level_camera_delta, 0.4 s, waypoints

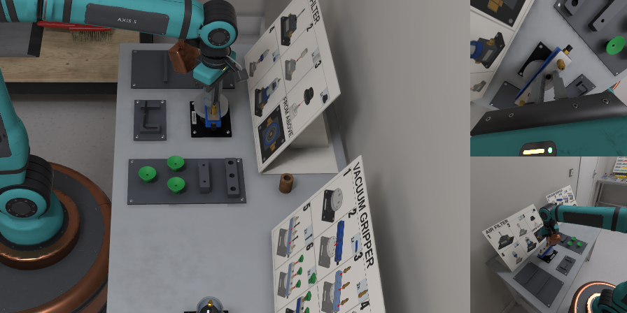R 33 1265 1330, 0 100 0, -54 0 -84, 17. Camera 1370, 5 74 67, 100 -7 0

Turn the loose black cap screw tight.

R500499500500512500483
